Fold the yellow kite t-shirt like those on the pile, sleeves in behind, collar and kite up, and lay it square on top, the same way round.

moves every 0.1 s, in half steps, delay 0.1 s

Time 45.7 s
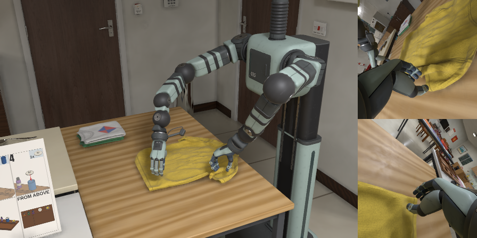C523 R476685561501600500483501401026t513521604i517559605m503559605r490559602e503613647 L537686568500600500588500453028t513481604i518441605m503440605r489440602e570584509

R489502481501492502500 L503500497
hold
hold
hold
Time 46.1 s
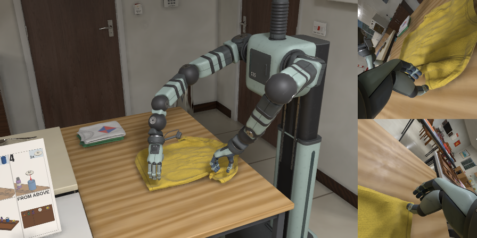C523 R474685557500600501488501401026t513521604i517559605m503559605r490559602e507611636 L538686567500600500587500451028t513481604i518441605m503440605r489440602e571584508

hold
R503498503
R504498505 L501498502
R502498506 L502498504
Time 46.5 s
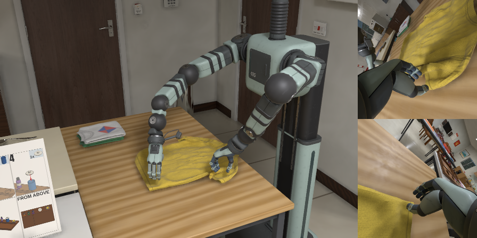C523 R474685557500600501488501401026t513521604i517559605m503559605r490559602e507611636 L537686567500600500587500451028t513481604i518441605m503440605r489440602e571584508

L500498504
hold
hold
R502504504 L503504503
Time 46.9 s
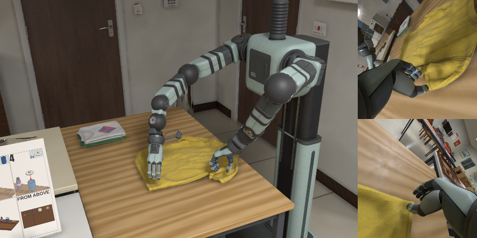C523 R474685557500600501488501401026t513521604i517559605m503559605r490559602e507611637 L537686567500600500587500451028t513481604i518441605m503440605r489440602e570584509

R502510504498498501500 L503512503499502498500
R500520504498496501500 L503520503499504498500
R496524506500496500500 L504524505500504500500
R497528508500496500500 L504528505500504500500
